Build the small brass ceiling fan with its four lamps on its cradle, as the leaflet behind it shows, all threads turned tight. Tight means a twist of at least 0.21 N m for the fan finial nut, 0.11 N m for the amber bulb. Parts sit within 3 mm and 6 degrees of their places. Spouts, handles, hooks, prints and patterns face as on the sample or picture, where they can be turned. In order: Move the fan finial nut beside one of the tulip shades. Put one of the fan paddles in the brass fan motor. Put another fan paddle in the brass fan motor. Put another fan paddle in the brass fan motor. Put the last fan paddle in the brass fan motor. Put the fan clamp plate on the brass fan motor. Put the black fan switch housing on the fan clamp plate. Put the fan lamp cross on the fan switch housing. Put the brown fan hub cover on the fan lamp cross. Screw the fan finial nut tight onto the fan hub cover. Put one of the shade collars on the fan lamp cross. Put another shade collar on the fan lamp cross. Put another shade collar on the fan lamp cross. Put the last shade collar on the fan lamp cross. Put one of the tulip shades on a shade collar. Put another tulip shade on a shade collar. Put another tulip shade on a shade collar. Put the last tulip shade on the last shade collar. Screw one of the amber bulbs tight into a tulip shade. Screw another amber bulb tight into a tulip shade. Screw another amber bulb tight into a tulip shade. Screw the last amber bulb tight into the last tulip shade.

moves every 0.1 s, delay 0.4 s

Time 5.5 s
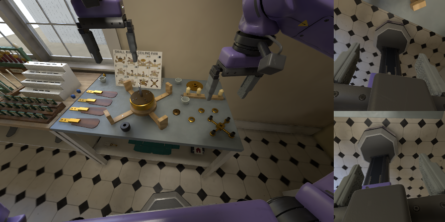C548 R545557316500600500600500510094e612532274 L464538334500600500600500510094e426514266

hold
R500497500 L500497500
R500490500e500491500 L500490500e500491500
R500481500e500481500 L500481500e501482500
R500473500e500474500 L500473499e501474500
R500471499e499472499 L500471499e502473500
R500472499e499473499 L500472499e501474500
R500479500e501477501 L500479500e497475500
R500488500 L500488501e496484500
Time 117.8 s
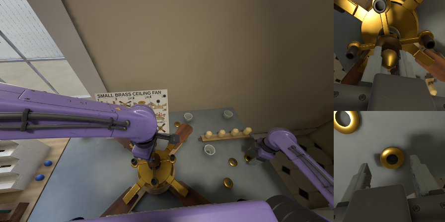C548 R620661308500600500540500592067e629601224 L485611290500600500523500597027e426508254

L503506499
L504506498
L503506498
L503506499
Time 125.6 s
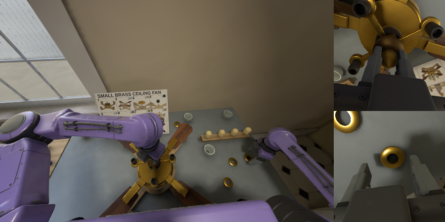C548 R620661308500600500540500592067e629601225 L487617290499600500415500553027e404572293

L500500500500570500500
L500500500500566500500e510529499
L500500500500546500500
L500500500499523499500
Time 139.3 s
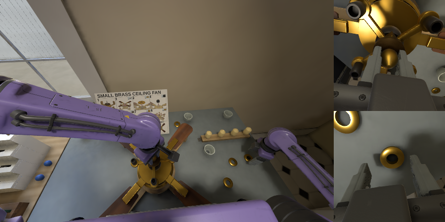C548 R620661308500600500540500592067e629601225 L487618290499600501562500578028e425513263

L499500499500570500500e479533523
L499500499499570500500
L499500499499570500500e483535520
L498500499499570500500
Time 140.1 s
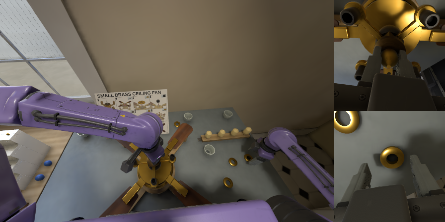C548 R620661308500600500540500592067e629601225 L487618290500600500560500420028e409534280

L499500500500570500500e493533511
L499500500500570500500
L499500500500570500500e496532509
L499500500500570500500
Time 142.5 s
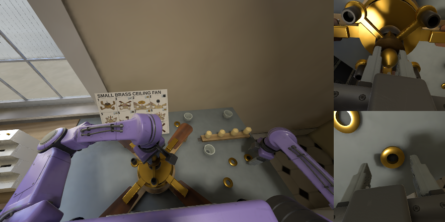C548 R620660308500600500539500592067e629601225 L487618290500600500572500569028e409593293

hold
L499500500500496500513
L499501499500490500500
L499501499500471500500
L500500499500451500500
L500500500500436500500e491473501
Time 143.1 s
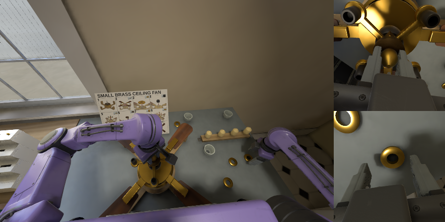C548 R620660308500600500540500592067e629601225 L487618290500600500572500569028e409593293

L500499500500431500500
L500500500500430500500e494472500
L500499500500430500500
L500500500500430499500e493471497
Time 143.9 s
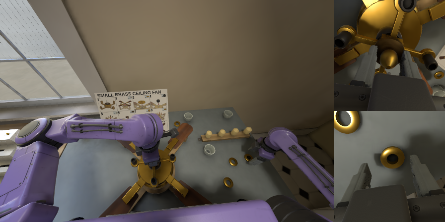C548 R620660308500600500540500592067e629601225 L487617290499600500467500595041e405578293

L500499500500431500500e498470494
L499500500500430500500
L499500500500430500500e502472493
L500499500500430500500
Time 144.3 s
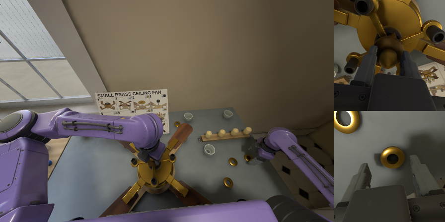C548 R620660308500600500540500592067e629601225 L488618290500600500407500537041e404567292

L500499499499431500500e503474492
L500499500500431500500
L500500500500430500500e505471489
L500500500500430500500
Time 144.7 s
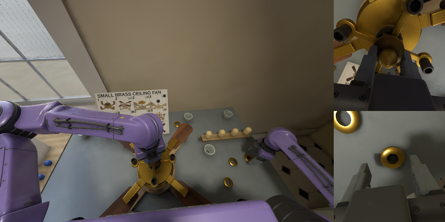C548 R620660308500600500540500592067e629601225 L487618290500600500411500455041e404556289

L500500499500430500500e507471487
L500500500500431500500
L500500500500431500500e510471486
L500500500500430500500
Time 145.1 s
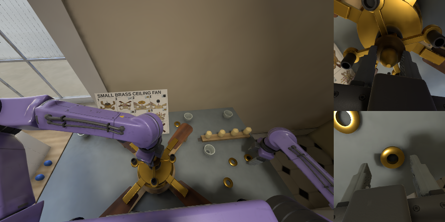C548 R620660308500600500540500592067e629601225 L487618290500600500475500403041e405546286

L500499499500430500500e514470482
L500499499500430500500
L500499500500431499500e517471478
L500500500500431500500
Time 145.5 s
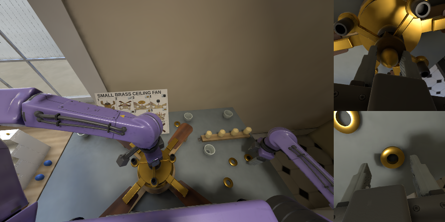C548 R620660308500600500540500592067e629601225 L487618290500600500556500417041e409535281

L500500500500433500500e521473477
L500500500500447500500
L500500501500465500460
L499500500500483500500
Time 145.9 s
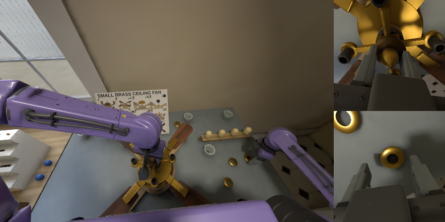C548 R620660308500600500540500592067e629601225 L487618290500600500599500489041e415524274

L499500500
hold
hold
hold
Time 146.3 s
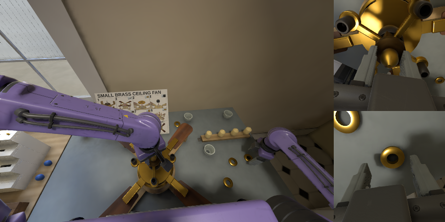C548 R620660308500600500540500592067e629601225 L487618290500600500584500554037e422516267

L499500500500524500500
L499500500500547500500e480520519
L499500500500565500500
L499500500500568500500e474532527
L499500500500569500500
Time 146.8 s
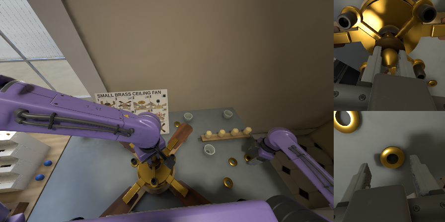C548 R620660308500600500540500592067e629601225 L487618290500600500581500559027e423515266

L499500500500569499500
L499500500499569500500e482532520
L499500500499568500500
L499500500500568500500e485534518
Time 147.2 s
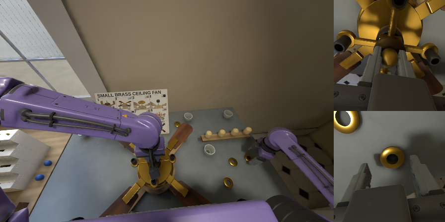C548 R620660308500600500540500592067e629601225 L488618290499600500600501499027e416523273

L499500500500568499500
L499500500500569499500e488533514
L499500500499569500500
L499500500500568500500e493531512
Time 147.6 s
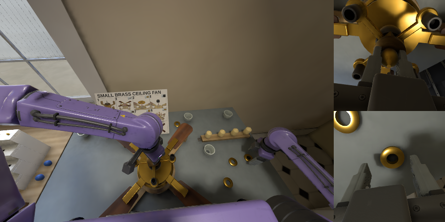C548 R620660308500600500540500592067e629601225 L487618290499600500566501424027e409534280

L499500500500568500500
L499500500500568500500e495531510
L499500500500569500500
L499500499500568500500e496531508
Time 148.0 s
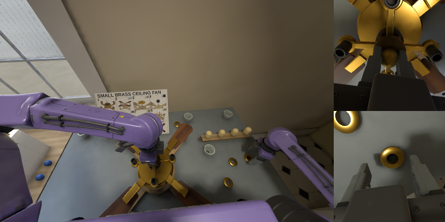C548 R620660308500600500540500592067e629601225 L487618290500600500488500401027e405545285

L499500499500568500500
L499500499500568500500e499532507
L499500499500569500500
L499500499500569500500e501534506
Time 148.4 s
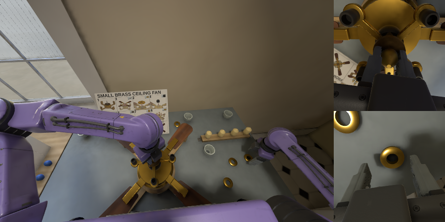C548 R620661308500600500540500592067e629601225 L487618290500600500418500442027e404555289

L499500499500567500500
L499500499500559499500
L499500499500549499500e502522501
L499500500499543500500
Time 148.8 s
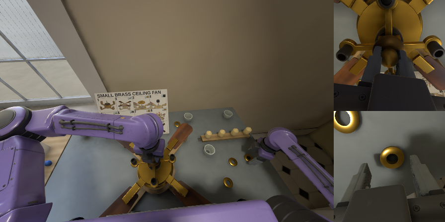C548 R620660308500600500540500592067e629601225 L487618290500600500402499522027e403566291

L499500500500539500500
L500500500500531500500
L500500500500522500500e503512501
L500500500500495500500
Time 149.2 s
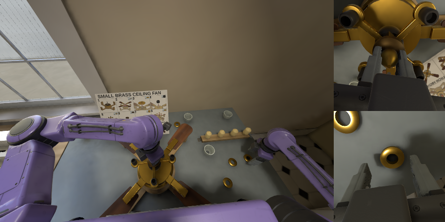C548 R620661308500600500540500592067e629601225 L487619290500600500442500582028e404576293

L500500500500489500500
hold
hold
hold
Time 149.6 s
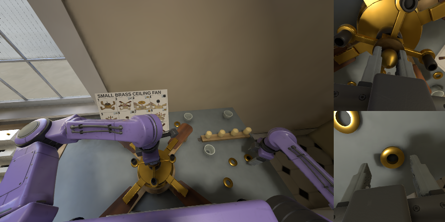C548 R620661308500600500540500592067e629601225 L487618290500600500478500598027e405580293

L500500500500506500500
L500500500500512500500
L500500500500518500500
L500500500500520500500
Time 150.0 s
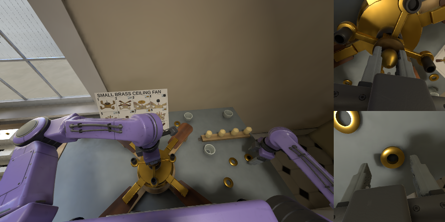C548 R620660308500600500539500592067e629601225 L488617290500600500470500595027e405578293

L500500500500521500500
L500500500500521500500
L500500500500521500500e503512500
L500500500500521500500
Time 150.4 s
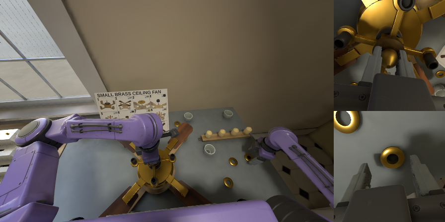C548 R620660308500600500540500592067e629601225 L488617290500600500483500599027e405579293

L500500500500520500500
L499500500500519500500
L499500500500513500500
L499500500500507500500
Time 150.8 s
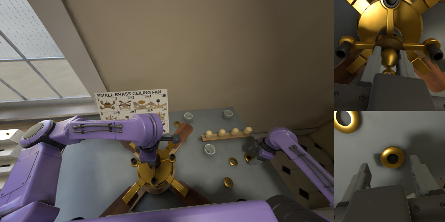C548 R620660308500600500540500592067e629601225 L488618290500600500507500600028e406582293

hold
L500500500
hold
L500500500500501500500
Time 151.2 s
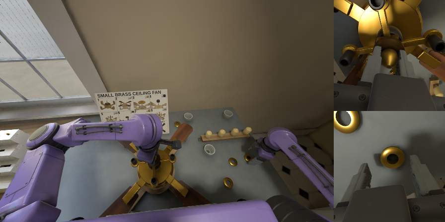C548 R620660308500600500540500592067e629601225 L488618290500600500527500596028e407586293

L500501500500507500500
L500501500500515500500
L500501500500520500500
L500501500500520500500
L500500500500514500500
hold
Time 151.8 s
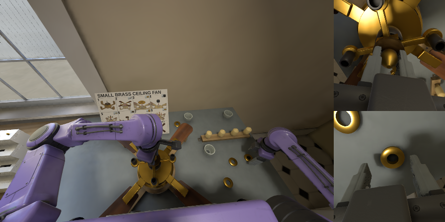C548 R620660308500600500540500592067e629601225 L488618290500600500530500595028e407586293

hold
hold
R501505501 L500500500500501500522
R502510501
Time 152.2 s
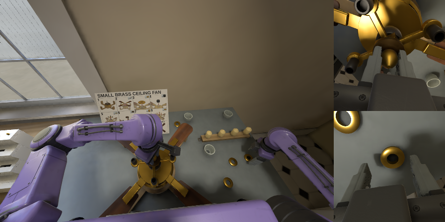C548 R620660308500600500540500592067e629601225 L488618290500600500548500588027e408589293

R503518502
R503522502e499507503 L500499500
R502520501 L500494499
R500513500 L500486500e502491503
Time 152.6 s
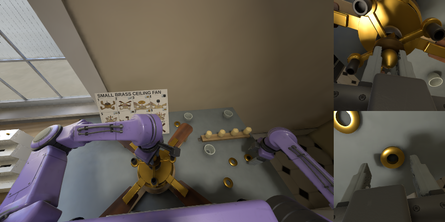C548 R620661308500600500540500592067e629601225 L488618290500600500551500586034e408589293

R500506500 L499474501500498500500
R499502500500500500460 L497467502500494500500
R500500500500500500460 L492468506500482500500
R500500500500500500460 L486475510500471500500
